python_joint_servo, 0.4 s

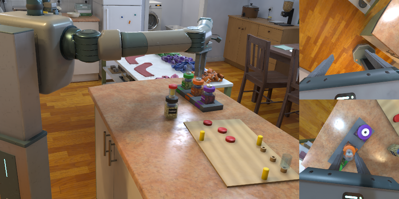R joints 95 54 -92 66 -88 93 116, 687 -527 155, 0 0 -100, -97 24 0, 46. L joints -27 130 40 123 123 -77 52, 458 312 305, 0 0 -100, 0 -100 0, 128. Torso joints 763. Base. Camera -928 -935 668, 85 36 -39, 41 -91 5
right.servo_j([1.652, 0.942, -1.608, 1.160, -1.541, 1.615, 2.033])
right.gripper.move(0.046)
left.servo_j([-0.478, 2.264, 0.706, 2.139, 2.143, -1.340, 0.902])
left.gripper.move(0.128)
torso.move(0.763)
base.move(0.000, 0.000, 0.000)

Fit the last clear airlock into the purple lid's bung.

right.servo_j([1.751, 0.961, -1.585, 1.157, -1.532, 1.733, 2.015])
left.servo_j([-0.477, 2.264, 0.706, 2.140, 2.143, -1.340, 0.903])
